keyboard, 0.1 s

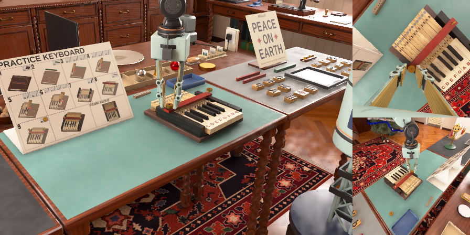R -7 523 1157, 0 100 0, 98 0 -19, 34. Base. Camera 624, 2 45 89, 100 -3 0

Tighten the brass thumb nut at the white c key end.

> q9
